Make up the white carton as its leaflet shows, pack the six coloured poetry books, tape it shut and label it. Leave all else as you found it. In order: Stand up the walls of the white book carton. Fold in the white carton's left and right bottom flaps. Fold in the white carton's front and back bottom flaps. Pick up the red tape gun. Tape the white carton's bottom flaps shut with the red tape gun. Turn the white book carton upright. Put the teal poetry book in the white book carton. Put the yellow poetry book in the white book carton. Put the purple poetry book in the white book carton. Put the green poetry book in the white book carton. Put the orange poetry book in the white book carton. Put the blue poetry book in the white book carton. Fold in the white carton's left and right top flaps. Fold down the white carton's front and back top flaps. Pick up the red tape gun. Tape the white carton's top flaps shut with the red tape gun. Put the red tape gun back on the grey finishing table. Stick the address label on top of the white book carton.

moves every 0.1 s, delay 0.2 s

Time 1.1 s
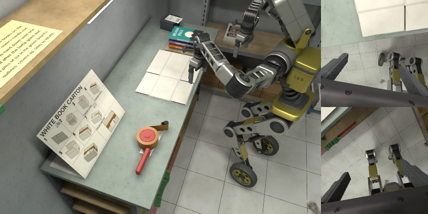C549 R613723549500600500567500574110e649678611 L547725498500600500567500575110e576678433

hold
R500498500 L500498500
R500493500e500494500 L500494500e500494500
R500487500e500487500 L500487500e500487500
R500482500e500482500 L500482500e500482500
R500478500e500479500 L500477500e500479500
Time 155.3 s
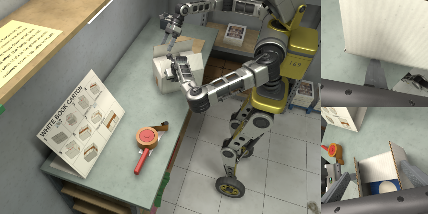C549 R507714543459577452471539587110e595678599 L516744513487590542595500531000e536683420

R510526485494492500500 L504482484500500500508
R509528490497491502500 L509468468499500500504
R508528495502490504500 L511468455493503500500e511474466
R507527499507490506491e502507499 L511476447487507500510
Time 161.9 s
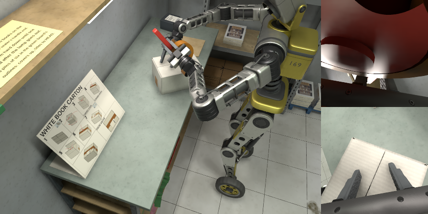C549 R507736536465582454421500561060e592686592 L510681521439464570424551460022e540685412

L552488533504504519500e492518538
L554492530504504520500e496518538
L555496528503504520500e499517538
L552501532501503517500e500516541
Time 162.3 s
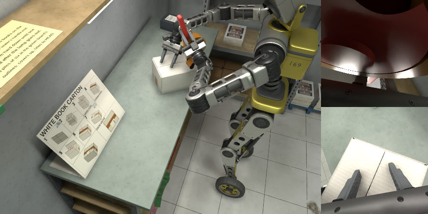C549 R507736536465582454421500561060e592686592 L531676533455445570411531467022e537691424

L548504538498501512500e503516546
L547507539497501510500e507516546
L548512536496501511500e511515543
L545521532495500511500e514515538
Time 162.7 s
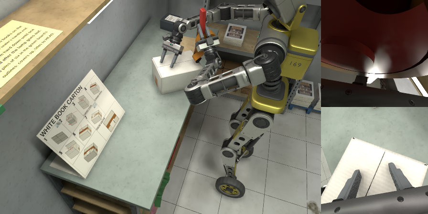C549 R507736536465582454421500561060e592686592 L555676548471436571405508469022e537698443

L540529528496500511500e515514532
L527536519496501510500e514512521
L513538511497501508500e510510510
L501533504498500505500e506507504
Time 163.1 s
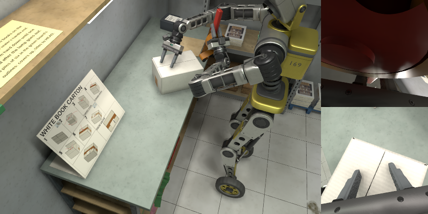C549 R507736536465582454421500561060e592686592 L574687561483436575405489470022e544705460

L495524501e503504501
L495512500
L497503500
L498500500500500500500
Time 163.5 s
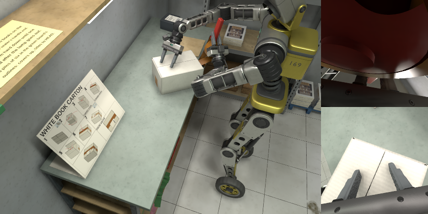C549 R507736536465582454421500561060e592686592 L575700563487437576406483470022e547709463

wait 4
L498499500
hold
hold
hold
L494498499
L489497497
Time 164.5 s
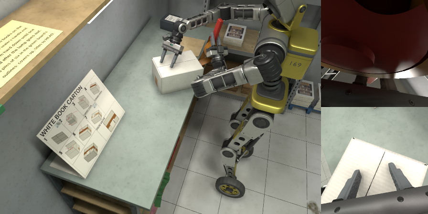C549 R507736536465582454421500561060e592686592 L575700563488437576406482470022e547709463

L489497496
L491497497
L494493499
L496486500
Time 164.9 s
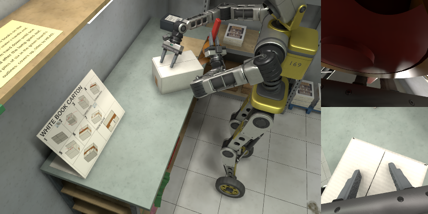C549 R507736536465582454421500561060e592686592 L572699562487437576406484471022e546708462

L497481500
L497479500
L496479500
L496479500
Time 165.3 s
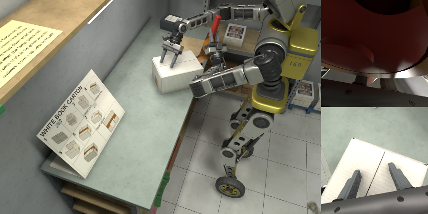C549 R507736536465582454421500561060e592686592 L571693562486437576406485470022e544706460

L496481500
L494485499500500502500e492488498
L488491496501500498500
L481496494501500496500
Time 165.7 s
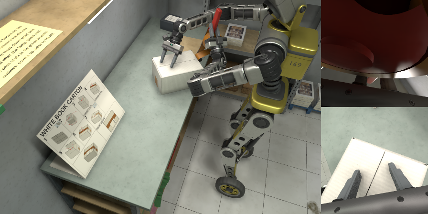C549 R507736536465582454421500561060e592686592 L570684561487437576406483470022e541702459

L473500492502500494500
R498505501501499500480 L468500491503500492500
R498499509499496501500 L463499489503500491500
R498492519497492502475 L460499487503500491500
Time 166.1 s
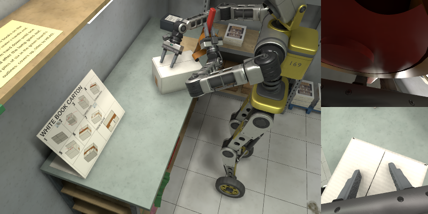C549 R507736536465582454420500560050e592686592 L560683558482436575405492470022e539700454

R501490523496490503500 L464500489503499492500e495493486
R504495523496490503485 L470501490503499492500e497495490
R504498523496490503500 L472501491502500492500e498496489
R503500522496490502490 L468502490502500492500e498496488
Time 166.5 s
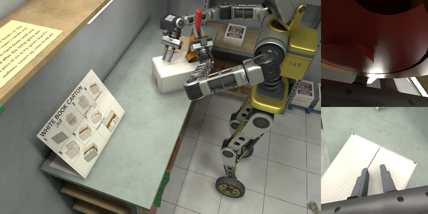C549 R508733545469578445413500549010e594687595 L544682553474435572405504470022e537697448

R503509517497492501500 L452503484504500488500e497494484
R502516510499495501500 L434504479505500482500e497492480
R500512504 L422508475506499479500e498492480
L417512473507499477500e499494483
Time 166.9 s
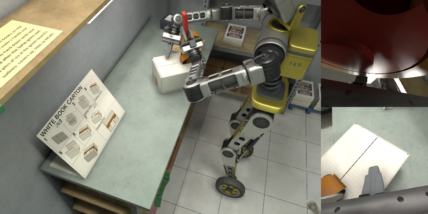C549 R509736552474574438408500538000e595689594 L523682547463437569407524471022e535694441

L415518473508500475500e499495488
L416523473508500475500
L420528474507499475500
R499507502501501499500 L425533476507499475500
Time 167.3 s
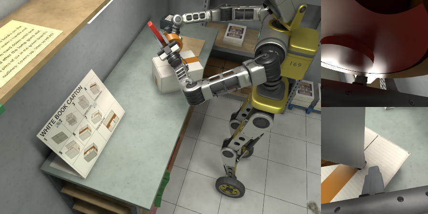C549 R509736552474574438407499538000e595689594 L487687535441447561423560477022e535691436

L432537479507500475500
L440540481506500475500
L450540484505500478500
L460538487505500482500
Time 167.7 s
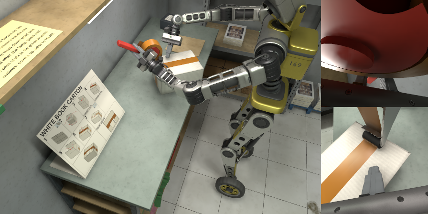C549 R509736552474574438408500538000e595689594 L459700526425465556449585485022e535692438

L473534492503500487500
L485528496503500490500
L495519501
L502513503
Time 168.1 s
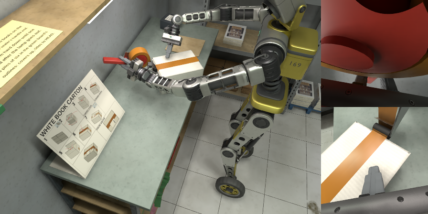C549 R509736552474574438407500538000e595689594 L444716521418482554473596492022e536694446

L503514503500500498500
L503518503
L503521504
L502521504
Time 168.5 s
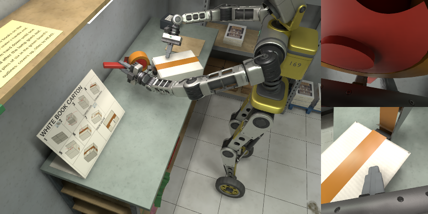C549 R509736552474574438407500538000e595689594 L444721521418482554474596492022e537696449

L502514504
L504502505500500500500
L515477509496500513500
L529455513492501526500e492489478
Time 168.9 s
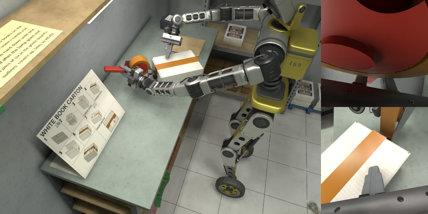C549 R509736552474574438407500538000e595689594 L444727521418481554471595491022e539700454

L539449516490501531500
L544455517490500532500
L545465517491500530500
L539473513493500525500
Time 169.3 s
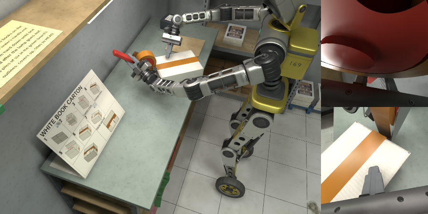C549 R509736552474574438407500538000e595689594 L458709526431457559436574479022e537696448

L519484507496500513500
L495492500500500500500
L475494493504500490500
L467494490505500486500
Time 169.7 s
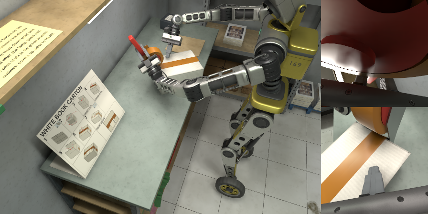C549 R509736552474574438407500538000e595689594 L470699530447444564417549473022e536694444

L477496493503500490500
L491499498501500496500
hold
hold
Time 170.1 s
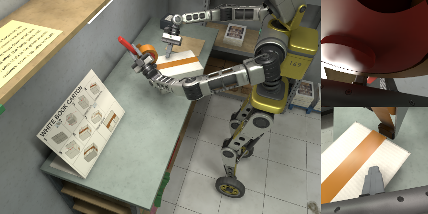C549 R509736552474574438407500538000e595689594 L460697526440449561424561476022e534692444

L499500500501500498500
hold
R501496508502501500510 L500491490501500497500
R505475520502501500507 L503475472502500494500
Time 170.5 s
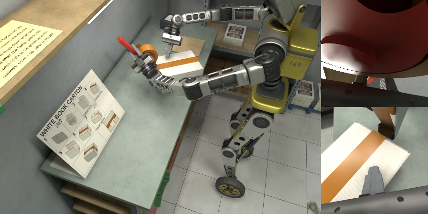C549 R509736552474574438407500538000e595689594 L460697526439449561425562476022e534692444

R508464532506503503500 L506471462499497491500e501478444
R510477544515507508503e526480531 L511485465493492487500e507479446
R510492547518508509506 L514501473489490485500e509484458
R508497541515507508500 L514508480490491487500
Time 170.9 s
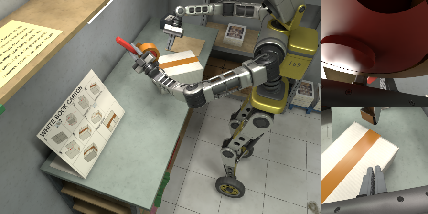C549 R512726566467579449410490543008e602683604 L463689512429461558436570469022e535684422

R507497534512505506500 L513510483492492489500
R507497532510505505500 L512511483492492490500
R508496540513506507507 L514515477490490488500
R512495553517508509500 L517522466486487484500
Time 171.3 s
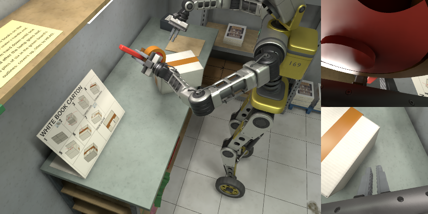C549 R516724583455583469416472547010e612679611 L469693504417483552454574450022e539680411

R514493562520509511504 L514529456485484480500
R515493565521510511500e534489514 L506535449487482479500
R514493565521510511504e533491511 L497538445489480479500
R514492565521510511500 L493538443492479480500
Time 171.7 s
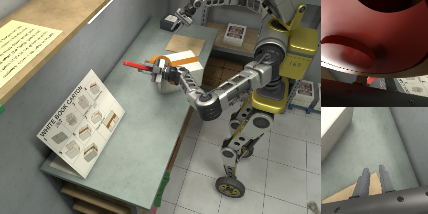C549 R522722609440580500429446545021e627675618 L474706485407516532487568428022e544675402

R516496563522511511505 L493537443494479481500e505495493
R517500561523512511500 L494537443495480481500e503495496
R518506558520511508503 L495535443495480481500
R521514557513510502500 L497535443494481482500
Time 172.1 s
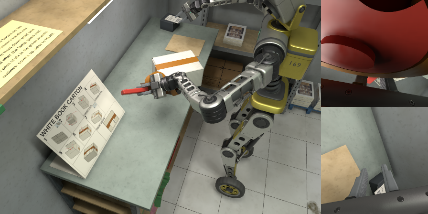C549 R528719634431566531444425535030e636675620 L471721463409542503524558423022e546673399

R524523555509511497505 L501533443494481482500
R524531551508512496500 L505532443495480482500
R523536546508511496504 L509531443495479481500
R521540542507511496500 L512530443494479481500
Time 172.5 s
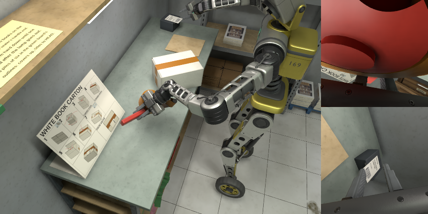C549 R538727659438556554450418528038e642678620 L471736438428563473560539430022e547673397

R515539533505509497500 L518527447494479481500
R507534521 L524524454494479480500e493502509
R502524510501501499500 L520524464496483484500e492504511
R501511503 L508526475498491492500e494511510
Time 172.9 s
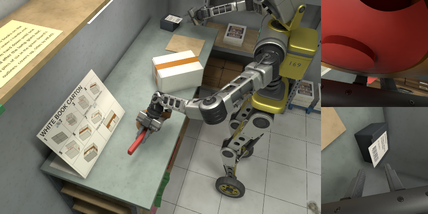C549 R546744675449554567450418528042e638685618 L477750413462576447587511452022e546675399

R500502500500500500503 L501527484500497497500
L499522493
L499516499
L500514501
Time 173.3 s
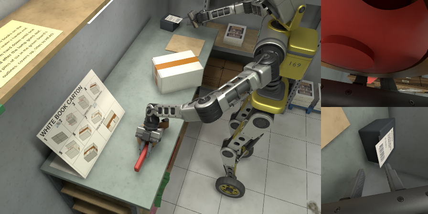C549 R546748677449554567450418527045e635688617 L480763402478577440593498464022e543680404

L500511501501500501538
L500505501
hold
hold
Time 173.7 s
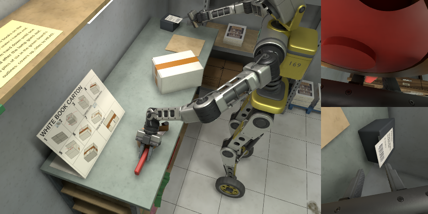C549 R546748677449554567450418527045e635688617 L480767403477577440593499464060e543682406

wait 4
R501501500 L501500500
hold
L501500500
hold
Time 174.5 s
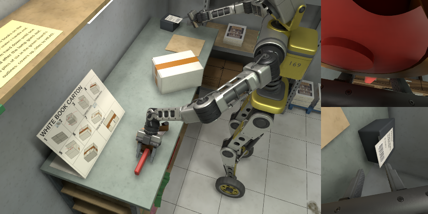C549 R546749677449554567450418527045e635689617 L480767402477577441593499464060e543682405

hold
R489504510500502500500
R478508519499503500500
R474507517
R476501514500501500493
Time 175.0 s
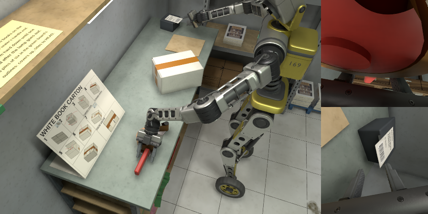C549 R545749679450553568450418528045e632689616 L481767402477577441593500464060e543682405

R483499509
R490498505500500500460
R496498503
R498499501
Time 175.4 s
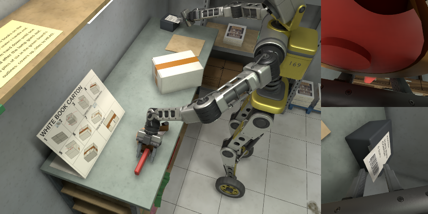C549 R534751685451554568451418529024e613692608 L480767402477577441593499464060e543682405

R500504500500500499500
hold
hold
R504493498
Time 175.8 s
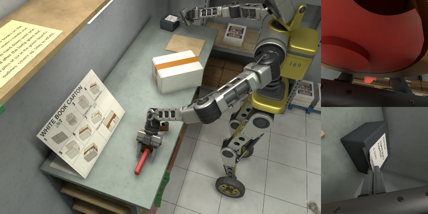C549 R533749686451553569451418529000e613692607 L481767402477577441593500464060e543682405

R507481495
R504468483500498500500e532479522
R497463470500496500500
R489468460500494500500
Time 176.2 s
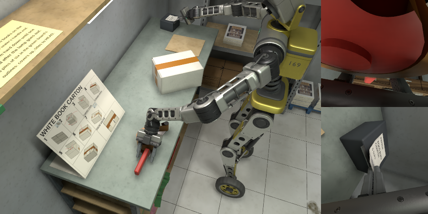C549 R535743684451554568451418529000e622686614 L480767403477577441593499464060e543682405

R482472454500493500500 L500496501500500500495
R480474449500493500500 L502476507
R482476447500494500500 L505456515501499500492
R487480446499494500500 L511456529506496500500
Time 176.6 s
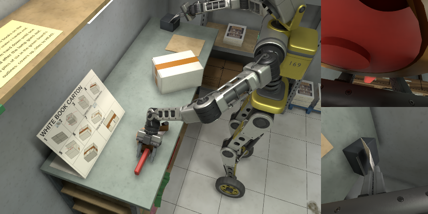C549 R529729666445553564448418524000e628681617 L481765403477577440593499464055e543680404

R490485444499493500500e499494501 L516468543511493499494
R494490441500490500500 L518476551512491499500
R497494440500488500500 L519480555512491499494
R501498440500488500500 L521481557512492499500e492494510
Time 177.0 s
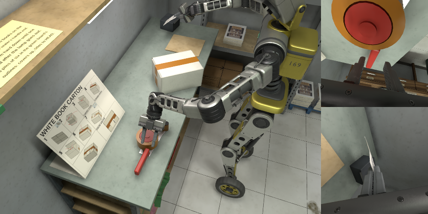C549 R524721641438554557446418519000e629679618 L486748418481583448595503470041e544674401

R503499440500489500500 L521481558513492500494e492494510
R504501440500490500500 L520481557513492500500e491497513
R504501440500490500500 L520481557512492499493e490499516
R504501440500490500500 L520480557512492499500e489498518
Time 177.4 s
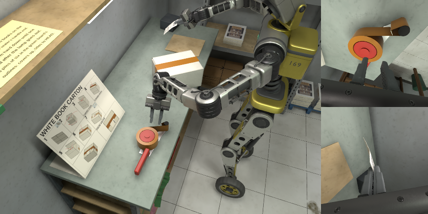C549 R524720617430554547444418510000e629680618 L494741440486591461598507482029e542672404

R504501440500490499500 L520480557513492499494e489499520
R504500440500490499500 L519480556513492499500e489499522
R505500440499490500500 L519481556512492499494e489499524
R505501440499490500500 L519480557512492500500e489498526
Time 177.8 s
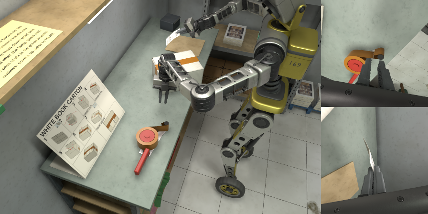C549 R526720587423554535443418500000e622684614 L504731468491597480600508497016e536671414

R504500440500490500500 L519480557513492500497e490497527
R505500439500490500500 L519480556513492499500
R505500440500490500500 L518482557514492499495
R506503443500489500500e474509477 L514491559514491500500
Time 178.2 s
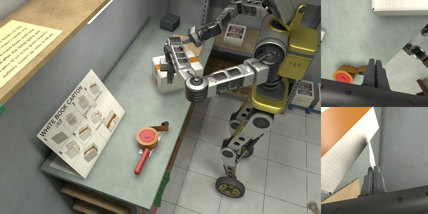C549 R528720563419554524443418492000e613687610 L512723490493600495599507509003e532671423

R507506448500490500500e478509478 L507501560513491500500
R509512466500494500500e488511484 L500513559513492500500
R510517484e498512492 L495521552512493500500
R506512494 L495516531507496500500
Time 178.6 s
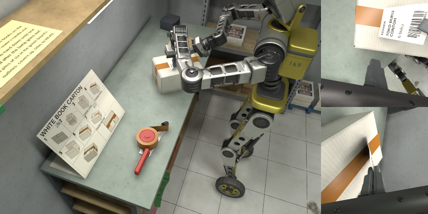C549 R531721538416554511445418483000e602692599 L518719516493599514597503524000e530672437

R502504498 L497506510
hold
hold
R500500501
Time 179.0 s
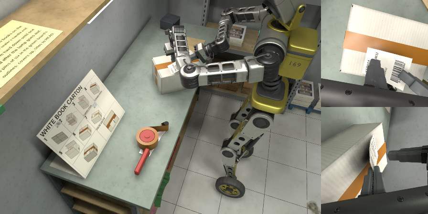C549 R533726534416554510445418482000e601695597 L517724531493597524595500530000e530677446

hold
hold
R500500501
hold
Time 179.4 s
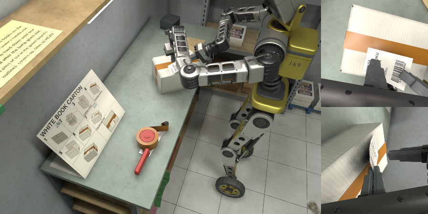C549 R533726534416554510445418482000e601695597 L517724531492597524595500530000e530677446

hold
hold
R501506500 L501509500
R503512501499500500500 L501519500
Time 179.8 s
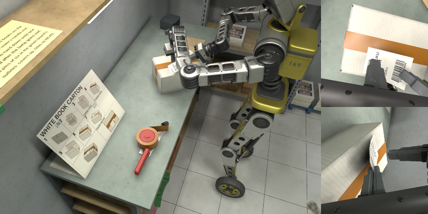C549 R533726534416554510445418482000e602695597 L517725531492597524595500530000e530677446

R505514502 L500523500
R506512502 L500521500
R504507501 L500518499
L500513500
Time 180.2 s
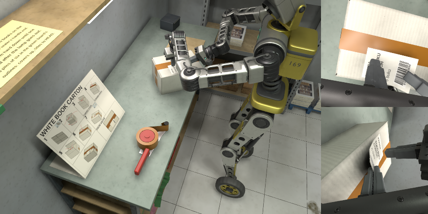C549 R535731534416554509445418483000e603697598 L517732531493597524595500530000e531680446

R501501500 L501509500
R501501500500501500514 L500506500
L500505500
L499505500500500500500
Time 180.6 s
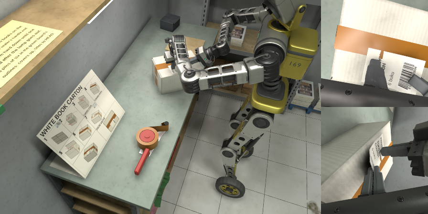C549 R535732534416553509446418483011e604699598 L517737531492597525595500530000e531683446

hold
R500499500
R502497500
R507494502500500499516
